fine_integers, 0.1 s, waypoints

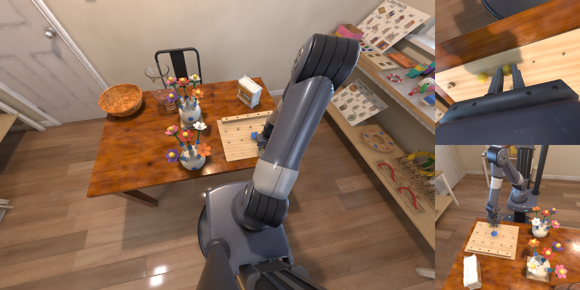R 371 -161 26, 0 -1 -100, -5 100 -1, 20. Base. Head -8 60. Camera 8 144 745, 50 -7 -86, -13 -99 0
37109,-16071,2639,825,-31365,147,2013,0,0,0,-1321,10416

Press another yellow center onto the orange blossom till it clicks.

36727,-14661,5768,822,-31445,129,0,8,-34,-7,-1443,10372
